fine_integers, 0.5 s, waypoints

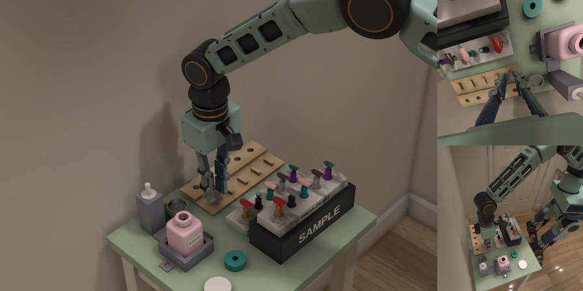R 557 317 49, 0 0 -100, -28 96 0, 21. Base. Camera -366 782 990, 69 -36 -63, -49 -87 -4
55685,31733,4874,4425,-31087,64,2088,0,0,0

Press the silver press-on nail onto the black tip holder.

55970,31829,4599,4694,-31044,64,2087,-10,0,1
